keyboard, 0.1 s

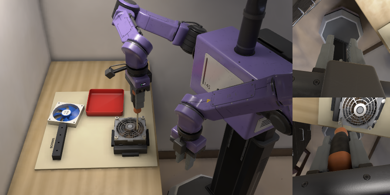R -16 699 820, 1 100 0, -41 0 91, 30. L 133 765 619, 0 100 0, -68 0 74, 27. Camera 948, 1 64 77, 100 -2 0

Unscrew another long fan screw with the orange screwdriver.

R> a5 e12 x10
